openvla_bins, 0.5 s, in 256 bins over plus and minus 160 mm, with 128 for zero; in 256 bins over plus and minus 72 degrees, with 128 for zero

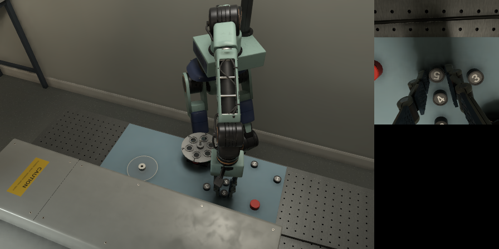R 124 219 1042, 4 68 73, -99 -5 10, 29. Camera 941, -2 -68 -73

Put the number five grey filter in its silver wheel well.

128 129 129 128 128 128 25
